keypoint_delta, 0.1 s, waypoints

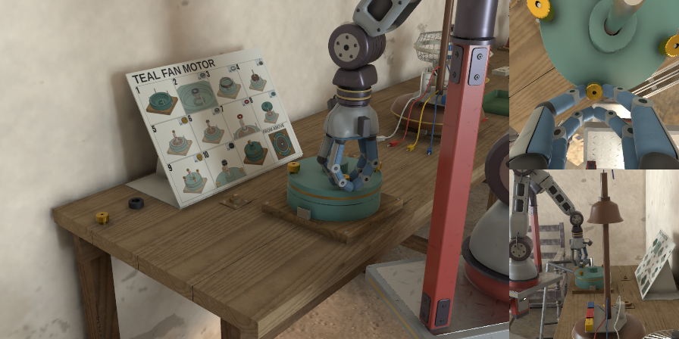R 170 421 979, -1 100 1, 95 0 32, 18, tips 18 -16 147, 18 18 147, -18 5 143, -18 -6 143. Base. Camera 530, 0 38 93, 100 0 0

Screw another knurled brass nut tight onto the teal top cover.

R492500500511500517487500484t500515494i500478491m500489494r500511495 B500499500
